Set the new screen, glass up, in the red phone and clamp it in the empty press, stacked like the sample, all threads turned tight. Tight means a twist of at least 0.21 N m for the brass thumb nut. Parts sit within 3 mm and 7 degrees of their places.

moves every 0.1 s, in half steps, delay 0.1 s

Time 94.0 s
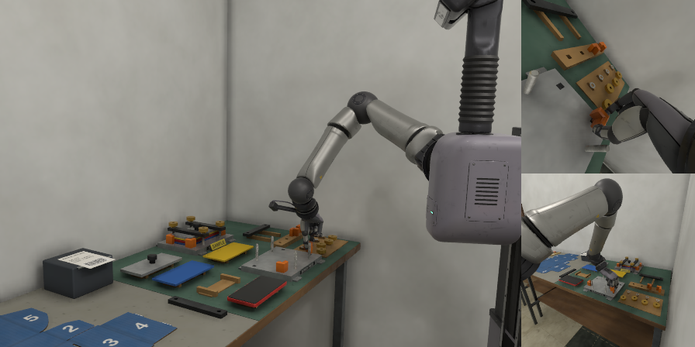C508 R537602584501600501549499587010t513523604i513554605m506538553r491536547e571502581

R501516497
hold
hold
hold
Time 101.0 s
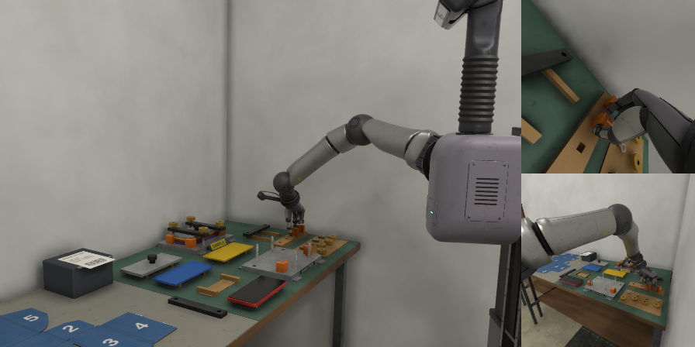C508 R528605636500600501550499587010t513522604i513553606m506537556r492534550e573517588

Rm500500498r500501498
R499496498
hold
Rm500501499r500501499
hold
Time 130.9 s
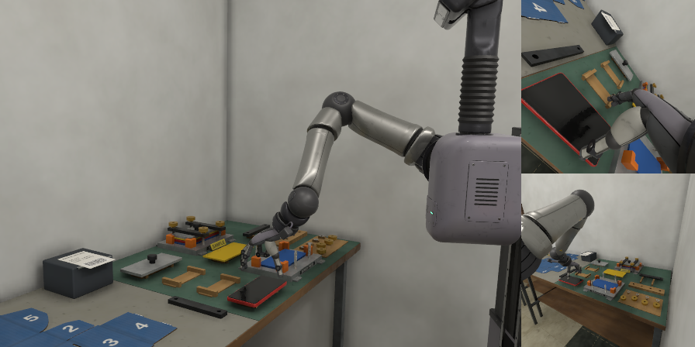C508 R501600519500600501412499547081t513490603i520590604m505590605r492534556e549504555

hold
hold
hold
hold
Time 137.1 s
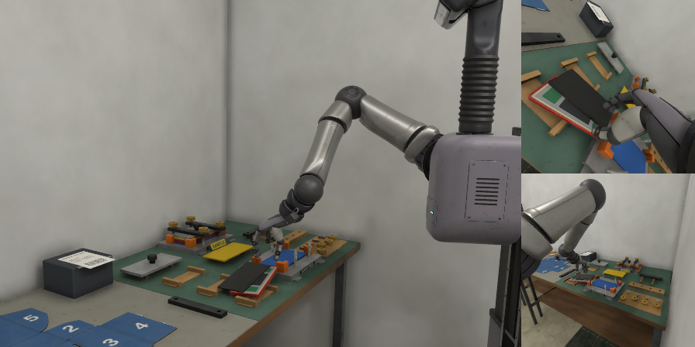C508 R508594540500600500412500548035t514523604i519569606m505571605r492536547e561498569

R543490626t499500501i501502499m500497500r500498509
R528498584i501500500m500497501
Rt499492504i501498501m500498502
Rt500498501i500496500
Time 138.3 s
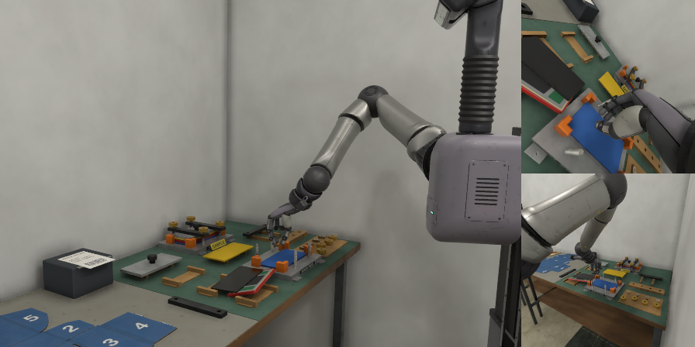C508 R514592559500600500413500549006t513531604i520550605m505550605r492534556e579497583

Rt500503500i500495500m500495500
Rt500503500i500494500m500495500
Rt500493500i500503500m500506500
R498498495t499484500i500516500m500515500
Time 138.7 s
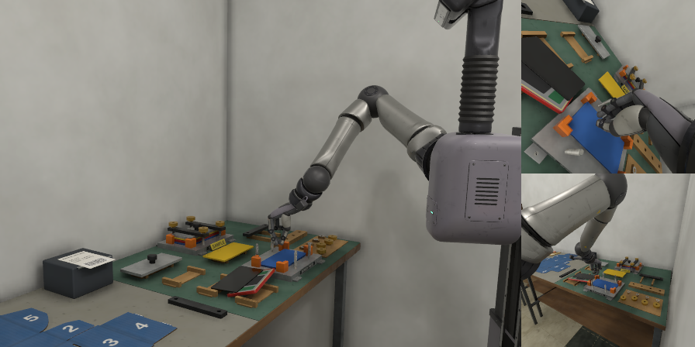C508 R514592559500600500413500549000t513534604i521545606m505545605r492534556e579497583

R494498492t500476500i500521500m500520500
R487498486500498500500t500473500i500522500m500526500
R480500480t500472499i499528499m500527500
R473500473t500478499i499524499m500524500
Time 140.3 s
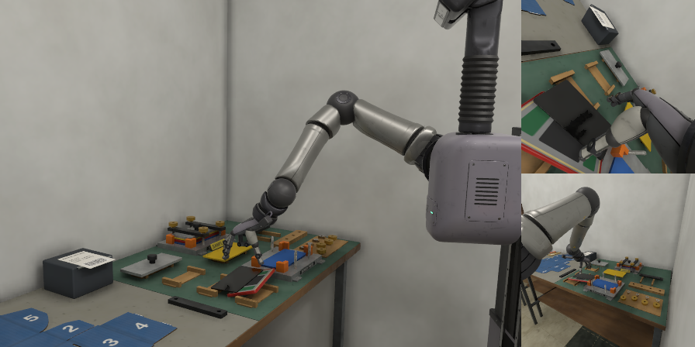C508 R490598538500600500409500542081t513489603i520588605m506589606r492534556e555502563

R485512485
R492510492
R498506495
hold
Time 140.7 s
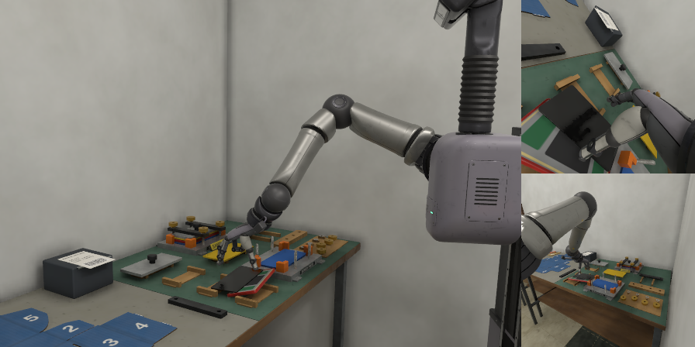C508 R487600535500600500409500542081t513489603i520588605m506589606r492534556e551505560

hold
hold
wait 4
R503510492t500504501i500498500m500496499e497512503
R503520488501498502500t500506502i500497501m500497500r500500499
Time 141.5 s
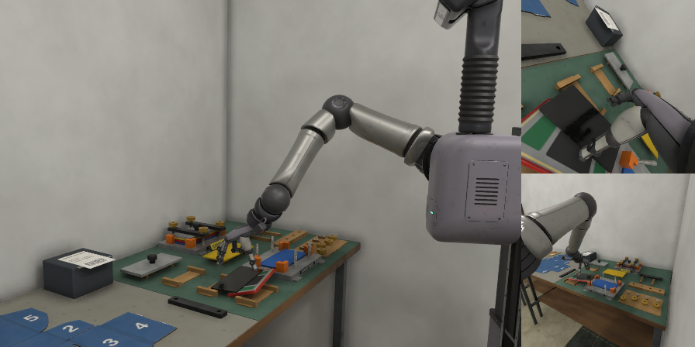C508 R487601535500600500409500542081t513490603i520587605m506589606r492534556e551505560

R503528488t500502501i500499500r500499500
R501526493t500501500m500499500r500499500
R500520496r500500501
R499514498i500502499
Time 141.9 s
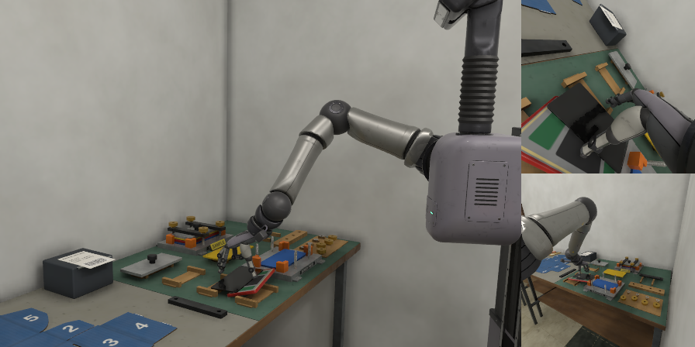C508 R487605534500600500409499541079t513493604i520583606m506586605r492533555e550508560

R498508501
R495502502
R493502503
R491502504t501500500
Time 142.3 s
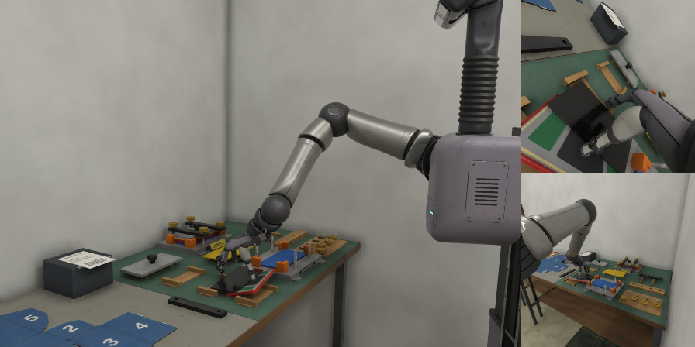C508 R486607534500600500409499541078t513493604i519582607m506586605r492534556e549510560

R489504505
R487504506t500501500
R485504506r500500499
R487504506t499502501
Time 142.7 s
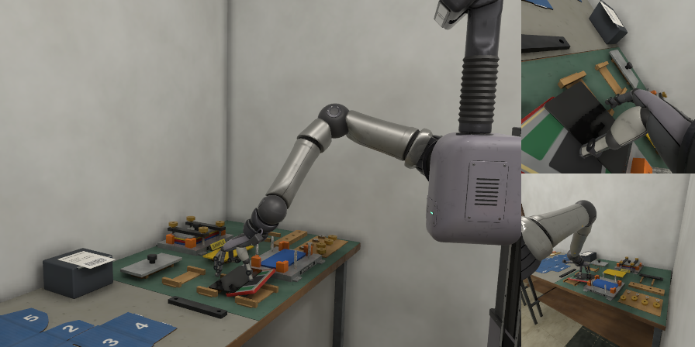C508 R484607535500600500409500541080t514492604i519582607m506586605r492534556e549510559

R493498503
R500494500t499503501
R503494497t499503501
R505498496
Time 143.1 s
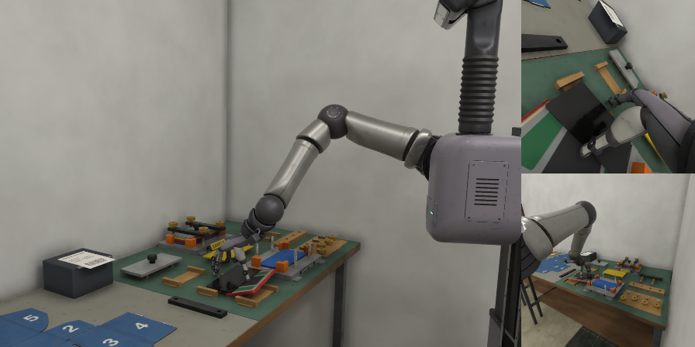C508 R483607536500600500409500541078t513493604i519582607m506586605r492534555e548511559

R503502497
R499502498t500499500
R496500502t500499500
R493500503
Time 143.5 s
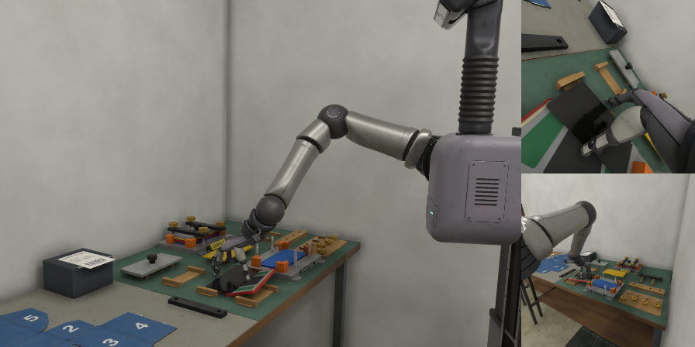C508 R483607536500600500409499541078t512493604i519582606m506586605r492534555e548511559

R491500504
R487498506
R485498506
R484498509
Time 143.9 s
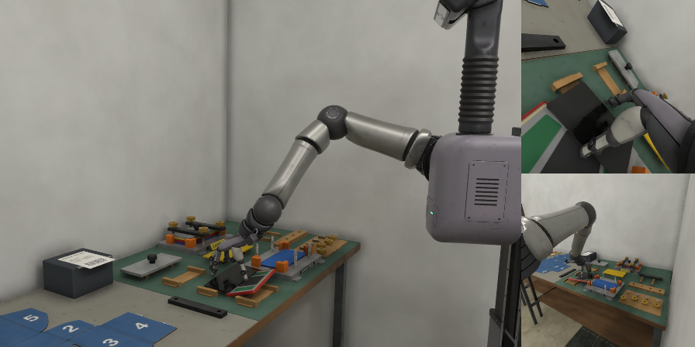C508 R481607537500600500409499541079t512492604i519582606m506586605r492534555e548511559

R484498509
R486498508t500502501
R491500504
hold
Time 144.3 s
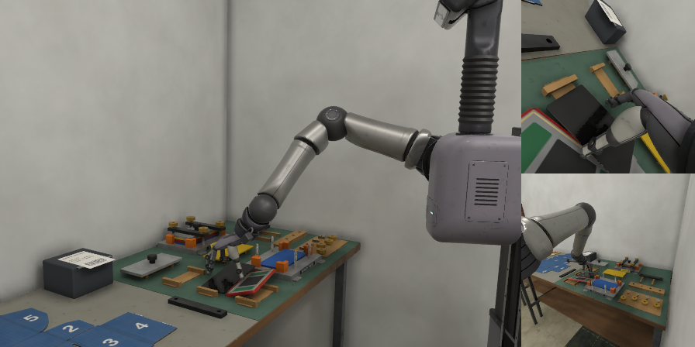C508 R479607539500600500409500541079t512492604i519582606m506586605r492534555e548512558

R501498497
R505498496
Rt501503501
hold
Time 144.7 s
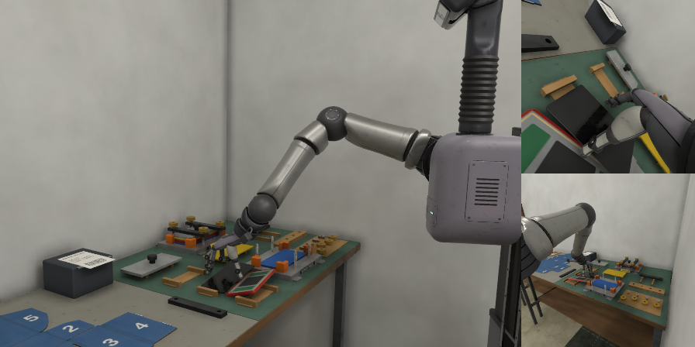C508 R479607539500600500409500541078t512493604i519582606m506586605r492534555e547512558

hold
R502498499
Rt500501500
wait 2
R505498498509506496500
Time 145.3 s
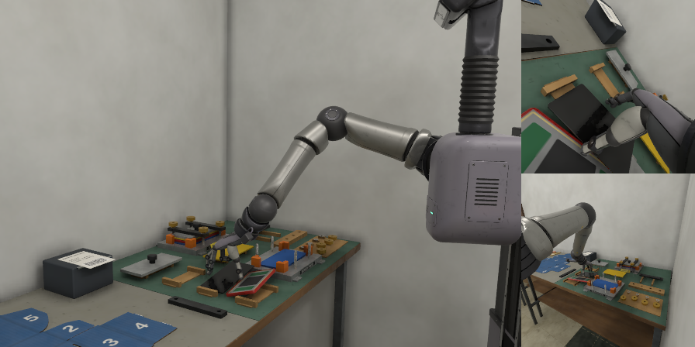C508 R479607539500600500409500541077t513494605i519582606m506586605r492534555e548512558

R511500495516510491500t500499500
R509502496521514488500
R505506498521514488500
R500506500
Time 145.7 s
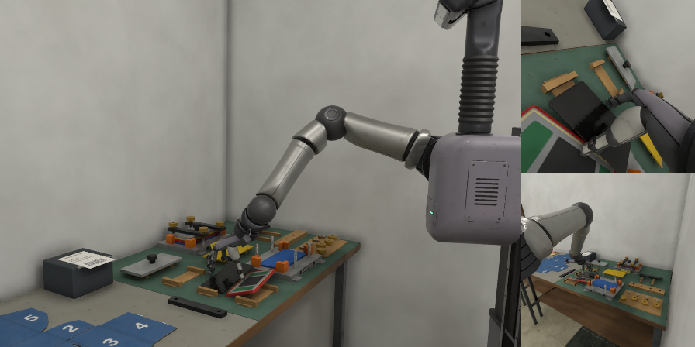C508 R480608539505600508411500546078t513493604i519583606m506586605r492534555e545512553

R499504503
R495500504
R495500504
hold
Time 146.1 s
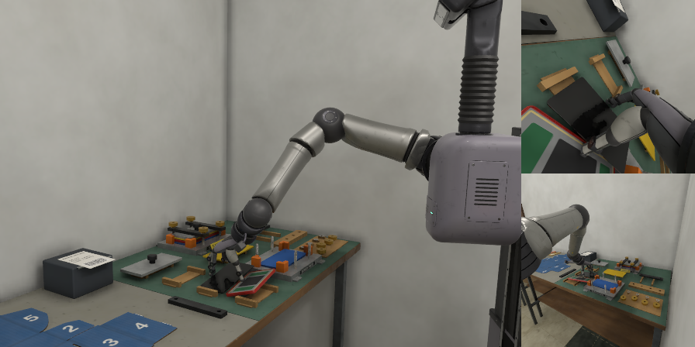C508 R480609539507599513413500549078t513493604i519583606m506586605r492534555e544513551

R497500499
hold
hold
hold
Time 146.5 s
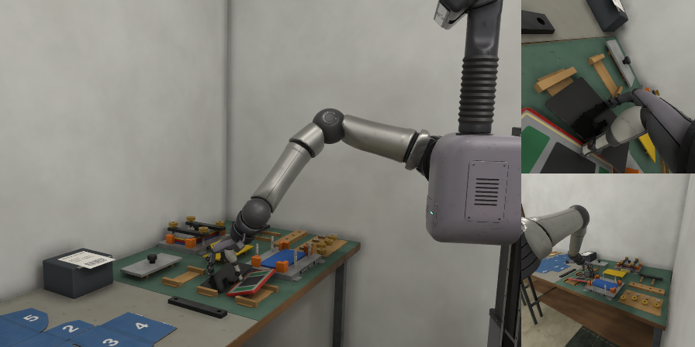C508 R479609540507599513413500549079t513493604i520583606m506586605r492534555e544514551

Rt500506500i500500499m500495500
Ri500500499
Rt500499500i500500499m500495500
Ri501505499m500495500
Rt500498500i501507498m500495500
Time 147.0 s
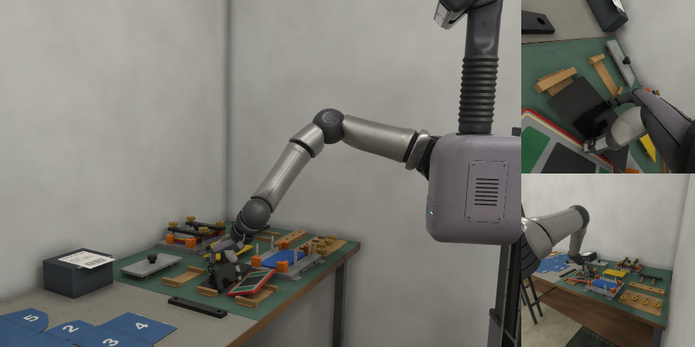C508 R479609540507599513413500549072t513496604i519581607m505581605r492534555e544514551

Rm500495500
Ri500504499m500495500
Rt500503501i500501500m500499500
Rt500509502i500498501m500498500r500500499
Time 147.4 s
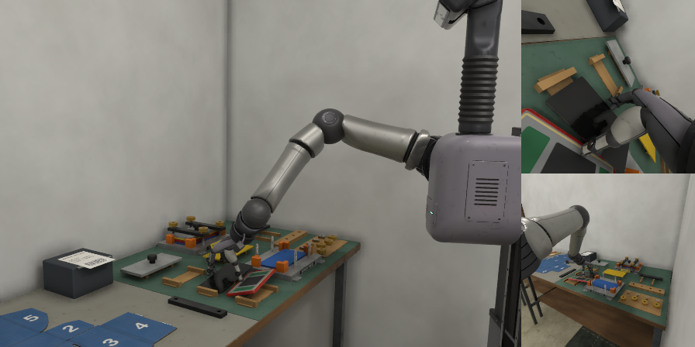C508 R479609540507599513413500549076t513493604i520586605m505576605r492534555e544514551

Rt500513502i500495501m500497499r500500497
Rt500511502m500495500
Rt499508501
Rm500492500r500500498
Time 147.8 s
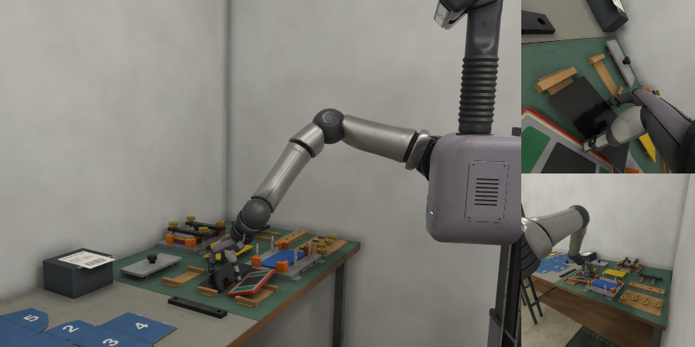C508 R479609540507599513413500549069t513497605i520580607m505578605r492534552e544513551

Rr500500498
Ri500503499r500500498
hold
Rr500500498
R502494499498500501500
R502488499495500502500
R494480501492500506500t500508501i500502499r500501499
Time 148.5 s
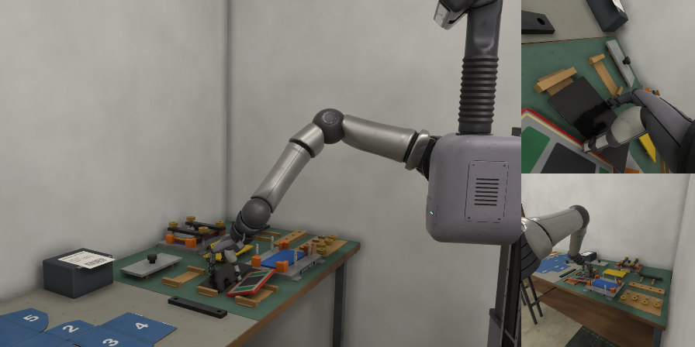C508 R479609540507599512413500549069t513497605i520580607m505577605r492534549e544513551

R482474504488500508500
R459474507487500510500
R439478510489502509500r500501499
R421486513491502509500
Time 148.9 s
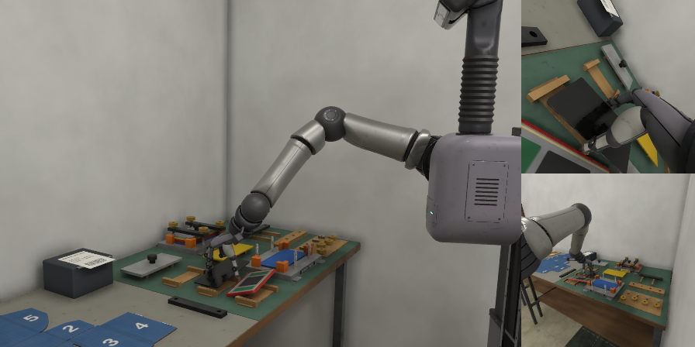C508 R475605541503600505413500549069t513497605i519579607m505577605r492535548e545513554

R412494513
R412504513
R419510510499500503500
R436510509
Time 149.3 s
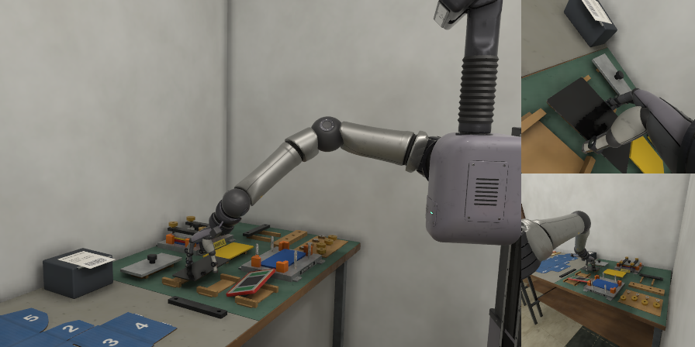C508 R462604543500600502413499549069t513497605i519579607m505577605r492535547e543520551

R455508507
hold
R491500500
hold
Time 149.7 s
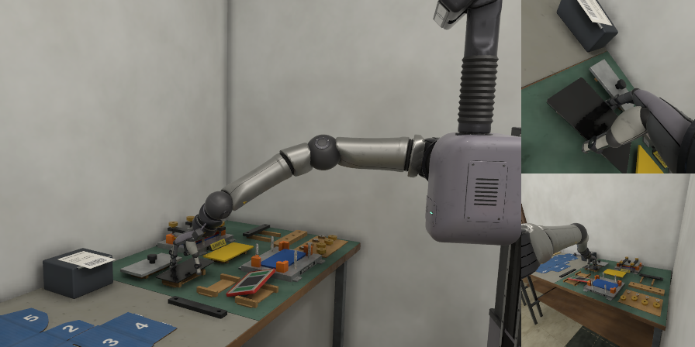C508 R452606544500600502413499550069t513497605i519580607m505577605r492535547e540531546

hold
hold
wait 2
R502502499499502503500
R502506499495502504500
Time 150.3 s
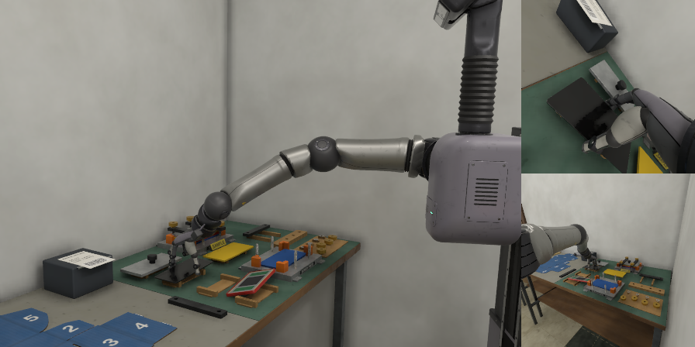C508 R452606544499600502413499549069t513497605i519580607m505577605r492535547e540531546

R503510501494502507500
R504512500494500507500
hold
hold
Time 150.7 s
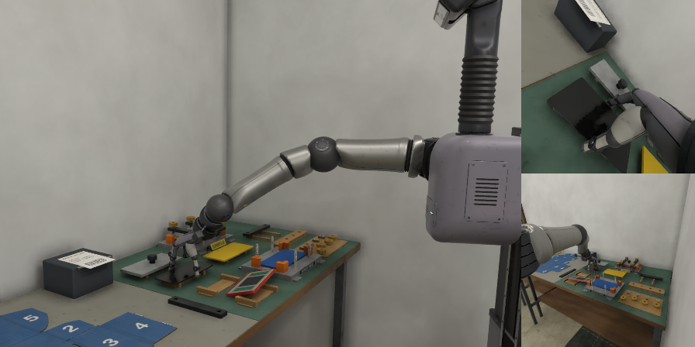C508 R452608544496600499414497550069t513497605i519580607m505577605r492535547e541531547

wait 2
Rt499504501i500501500m500496500
Rt500501500i500501500m500499500
Rt500499500i500502500m500502500
Rt500498500m500503500
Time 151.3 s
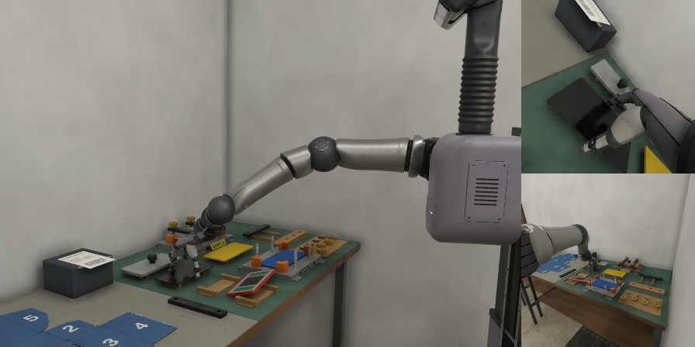C508 R452609544495600498414497550070t513496605i520580607m505578605r492535547e541531547

Rt500497500m500503500
hold
hold
Rt500499500i500503499m500507500r500499504
Rt500499500i500505499
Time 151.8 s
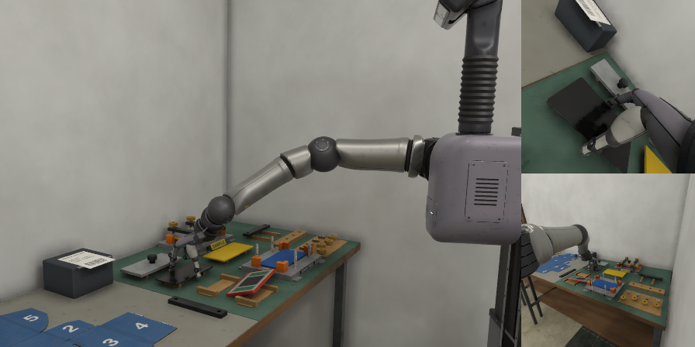C508 R452609544495600498414497550075t513493604i519580607m506581605r492535547e541531547

Rt500499500i500506499r500499505
Ri501506499r500499505
Ri501504499
hold
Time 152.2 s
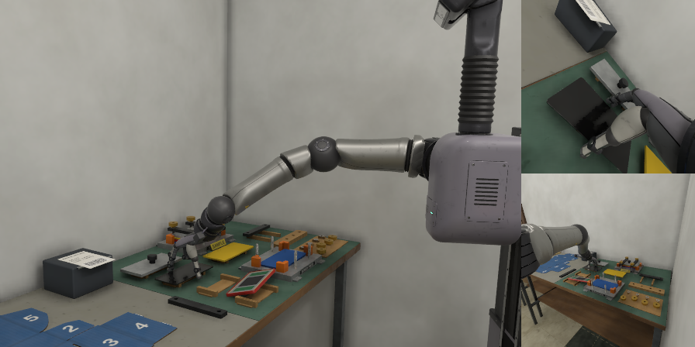C508 R452609544495600498414497550081t513492604i520586605m506588606r492534554e541531547

hold
R503492497
R505484498
R520472491499498498500
R545460482499496492500
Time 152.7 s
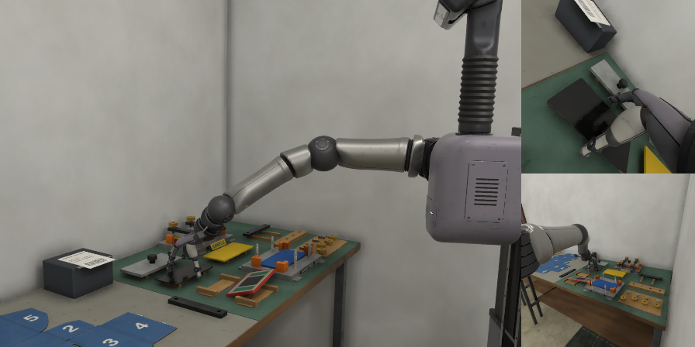C508 R452607544495600498414497550081t513492604i520587605m506588606r492534555e541529548

R577456470499490487500
R608458458496486482500
R630468449496484480500
R642478446494482476500
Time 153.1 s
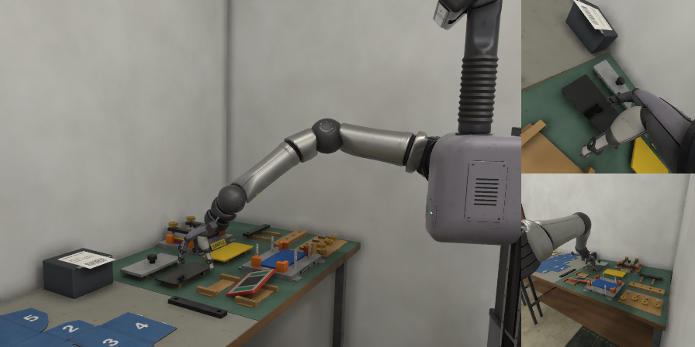C508 R463602540501600497411502546081t513492604i520587605m506588606r492534555e544518554

R639488447494482476500
R627500450495484478500
R600508460495488483500
R569512474497492488500
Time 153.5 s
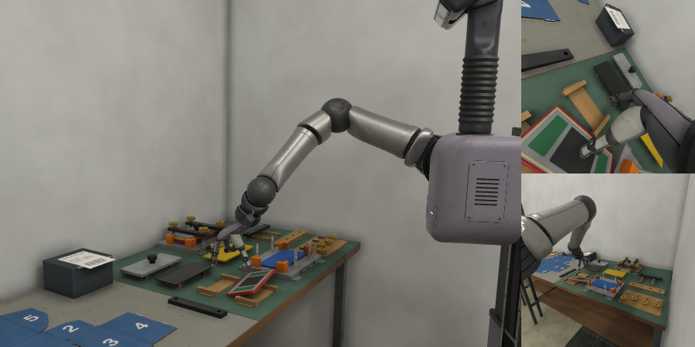C508 R486599531514599495408515537081t513492604i520587605m506588606r492534555e551506560

R537510486
R516508493
hold
hold
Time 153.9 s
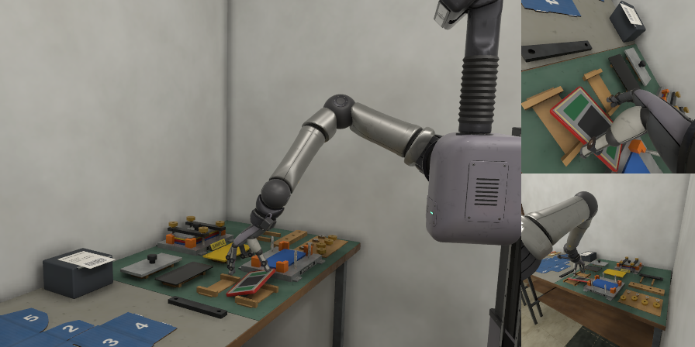C508 R495601528519598494408520533081t513492604i520587605m506588606r492534555e552504561

hold
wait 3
R501504497499498498500
R502512499
R500522500498498496500
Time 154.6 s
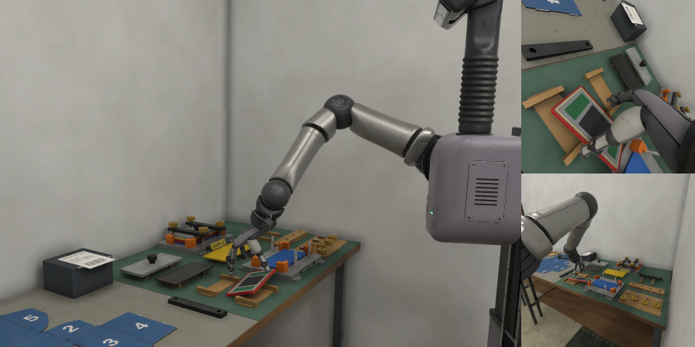C508 R495601528519598494408520533081t513492604i520587605m506588606r492534555e552505561

R500526500498498496500
R502526499
R505522496
R505514496
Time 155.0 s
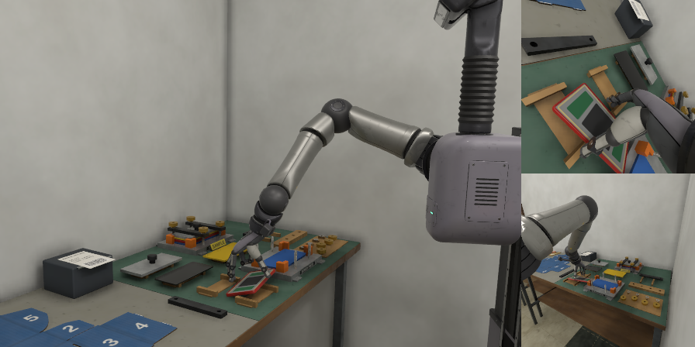C508 R495606528522597493408523532081t513492604i520587605m506588606r492534555e551507561

R505510496
hold
hold
hold
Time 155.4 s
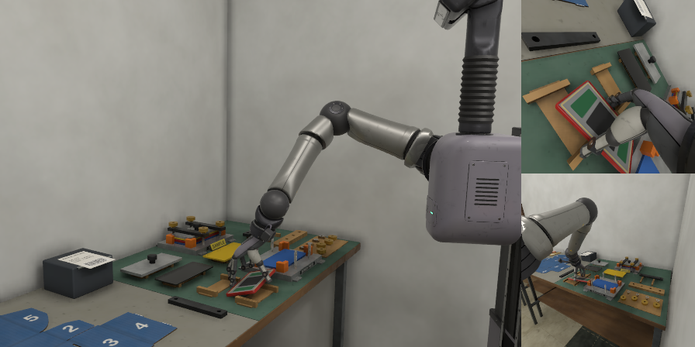C508 R496608528521597493408523532081t513492604i520587605m506588605r492534555e550509560

hold
Rt500506501i500496501m500496500
Rm500495500
Rt500506500i500496500
Rt500504500i500502500m500495500
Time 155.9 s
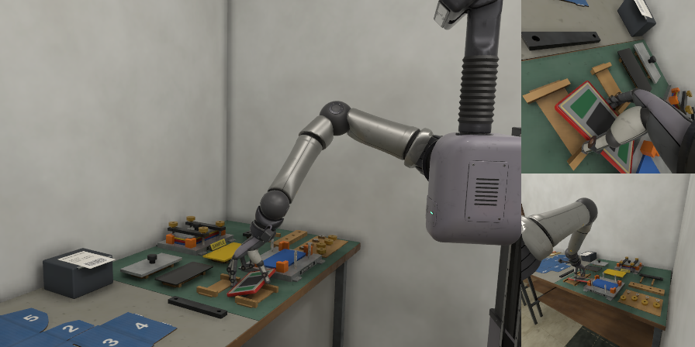C508 R496608528521597493408523532075t513497605i520584606m505584605r492534555e550509560

Rt499498500m500495500
Rt500504501i499497501m500498500
Rt500514501i499492501m500494500r500500498
Rt501525500i499488502m500491500
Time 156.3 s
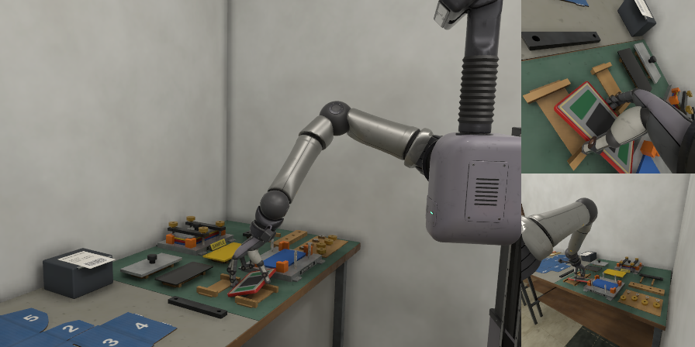C508 R496608528522597493408523531073t513498605i520583606m505583605r492534555e550509560

Rt501525500i500489501m500489500r500500497
Ri499488502m500488500
Rr500500498
Rr500500498
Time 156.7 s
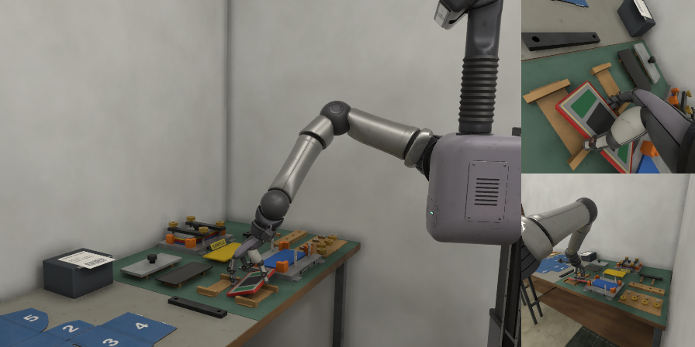C508 R496608528521598493408522532070t513500605i520583606m506582605r492534552e550508560

Ri500488501r500500498
hold
R500508500499500498500t501522499r500500498
hold
hold
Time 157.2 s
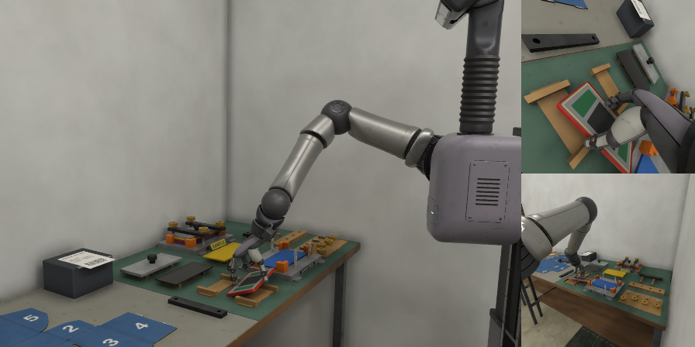C508 R496607528520598493408521532065t513502605i519578606m506581605r492534549e550508561

Rt500519500i500494501m500491500
Rt500507501i500500501m500497500r500500502
Rt500494500i500505500m500504500r500500506
Rt500490498i501510498m500507500r500500506
Rt500489498i501512497m500508500
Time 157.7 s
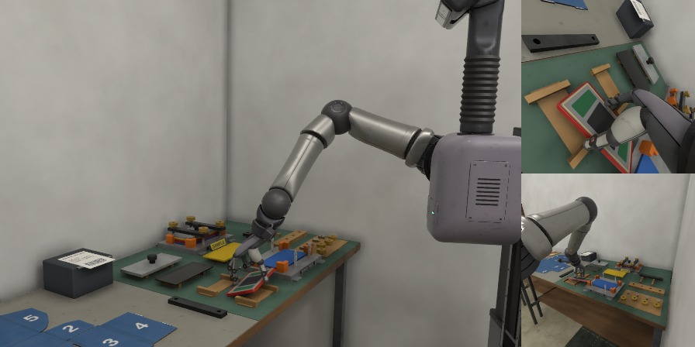C508 R496607528520598493407521531071t513497605i519578607m506584605r492533553e550508561

Rt500493498i501513496m500507499r500500502
R498508501t500497500i501514496m500502500
Ri502515495
Ri502516494m500498500
Rt500501500i502518493
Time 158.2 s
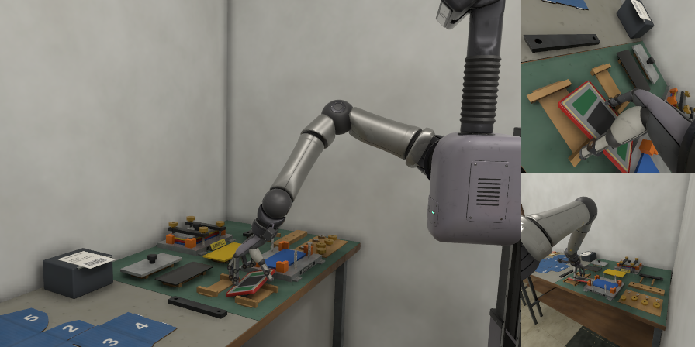C508 R496607527520598493407521531081t513490604i519580607m506589605r492533555e550508561

Ri502519493
Ri502518493
Ri502518492
Ri502517493
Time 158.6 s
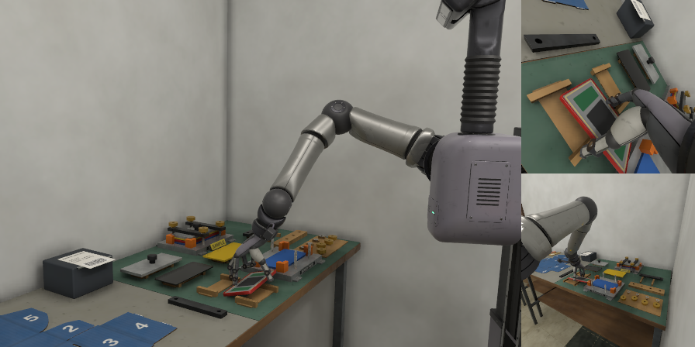C508 R496607528520598493407521531081t513491604i519585606m506589605r492533555e550508561

Ri503517492
Ri501507496m499498501
Ri499492504m499498501
Ri498488506
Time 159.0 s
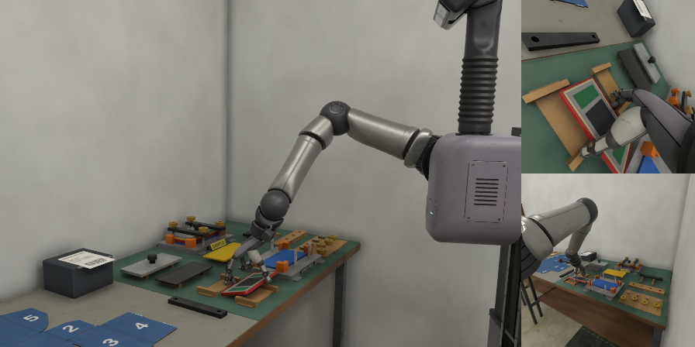C508 R495608528521598493408522531081t513491604i522600599m505587605r492533555e550509561

hold
hold
R501496497500508500500t500498499i500499500m500501500
R500494496500516500500t500498500m500502501
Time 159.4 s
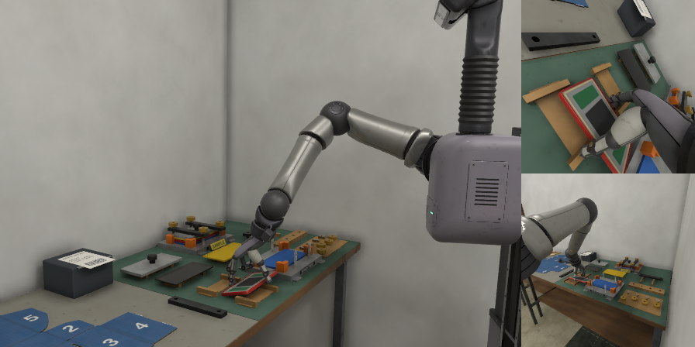C508 R495608528521597493408522531081t513491604i520589604m505587605r492533555e550509561

R500494496502524499500
R498498495502524499500i500502499m500502500
R498502496502518499500
R501504497
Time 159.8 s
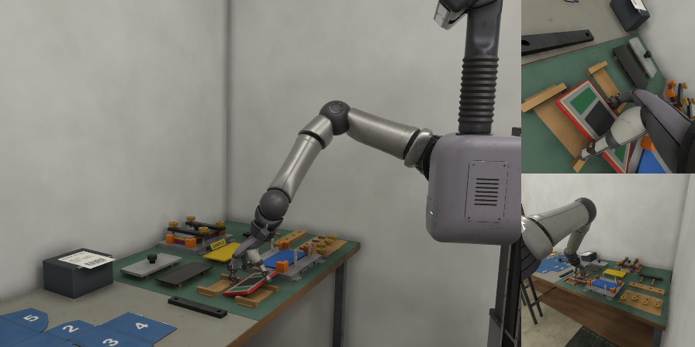C508 R495607527520597491412522542081t513489603i520586605m505589606r492533555e549508559

Rm500501499
hold
hold
Ri500504499
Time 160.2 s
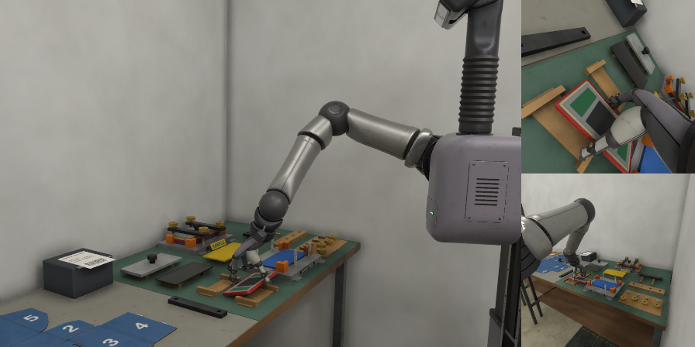C508 R495608527520598490414522545081t513490603i520586605m505588605r492533555e549509558

Rm500502499
hold
Rm500502500
hold
Rm500502500
Ri501501500
hold
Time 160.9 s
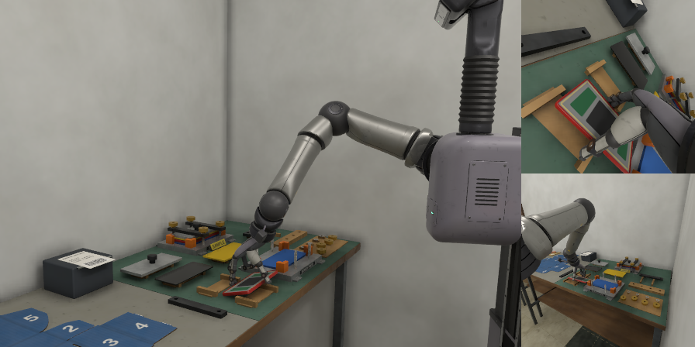C508 R495608527520598490414522545081t513489603i520590604m505589605r492533555e549509558

Rt500504501i500493501m500495500
Ri500495501
Rt500504501i500495500m500494500
Rt500507500i500503499m500494500
Rm500494500
